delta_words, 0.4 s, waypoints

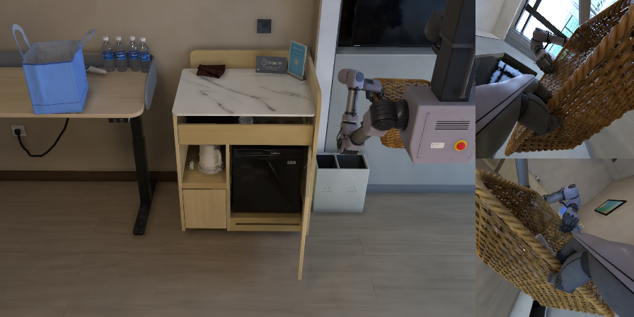R 971 1115 2184, -24 95 21, -97 -26 5, 2, tips 15 37 124, 21 54 126, 5 54 125, -11 55 122, -30 56 109. L 680 1117 2210, 34 90 28, -94 34 6, 3, tips 15 -34 124, 21 -51 125, 5 -52 125, -11 -53 122, -30 -55 110. Base. Camera 2141, 0 55 83, 100 0 0

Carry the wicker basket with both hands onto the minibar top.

R up 102 tipaway 0 close 2t506535481i498476488m500487493r500495498l496499500 L up 103 tipaway 0 close 3t508462480i499518491m500510495r501509495l500505499
